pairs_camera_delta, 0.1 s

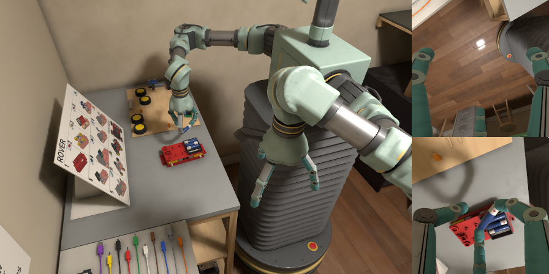R -91 -47 1161, 2 74 67, 82 37 -43, 50, tips 0 -30 145, 31 16 146, -30 15 146. L 160 96 655, 3 74 67, -29 -64 72, 142, tips 0 82 147, 71 -41 147, -71 -41 147. Base. Camera 825, -2 -74 -67

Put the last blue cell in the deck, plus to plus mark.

R: position x=+33 y=+38 z=-48 rotation rx=+0.1 ry=+22.8 rz=+20.3 grip=-15 thumb thumb_x=+0 thumb_y=+0 thumb_z=+0 index index_x=-6 index_y=-2 index_z=-1 middle middle_x=+5 middle_y=-1 middle_z=-1 | L: position x=+0 y=+0 z=+0 rotation rx=+0.0 ry=-0.1 rz=+0.1 | base forward=+0 left=+0 turn_left=+0.0
